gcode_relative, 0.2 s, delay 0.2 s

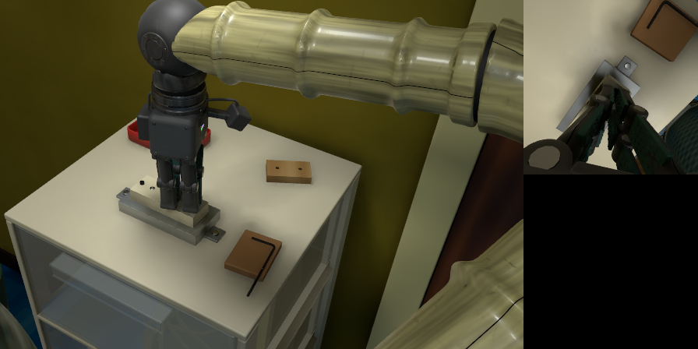R 491 14 934, -1 0 -100, -94 -34 1, 6. Camera 15 -325 1446, 71 33 -63, 47 -88 7

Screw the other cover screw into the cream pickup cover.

G91 G1 X8.0 Y-3.7 Z-0.1 A-0.1 B-0.3 C-25.2 S0.0
